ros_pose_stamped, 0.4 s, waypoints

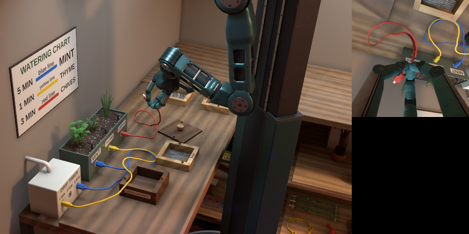R 226 -224 185, 30 -28 -91, 83 55 10, 1, tips 0 -12 153, 6 3 152, -6 3 153. Base. Camera 838 1218 1042, -38 -78 -50, -91 41 6
pose: {position: {x: 0.2259, y: -0.2236, z: 0.1850}, orientation: {x: 0.471, y: 0.856, z: -0.052, w: 0.206}}
gripper: {position: 0.0008}
thumb: {thumb_x: 0.0000, thumb_y: -0.0123, thumb_z: 0.1532}
index: {index_x: 0.0059, index_y: 0.0034, index_z: 0.1517}
middle: {middle_x: -0.0059, middle_y: 0.0034, middle_z: 0.1531}
base: {forward: 0.0000, left: 0.0000, turn_left: 0.000}

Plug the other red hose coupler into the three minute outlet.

pose: {position: {x: 0.3129, y: -0.1438, z: 0.1724}, orientation: {x: 0.378, y: 0.900, z: 0.006, w: 0.217}}
gripper: {position: 0.0209}
thumb: {thumb_x: 0.0000, thumb_y: 0.0115, thumb_z: 0.1393}
index: {index_x: -0.0178, index_y: -0.0104, index_z: 0.1322}
middle: {middle_x: 0.0211, middle_y: -0.0126, middle_z: 0.1311}
base: {forward: 0.0002, left: 0.0000, turn_left: 0.000}
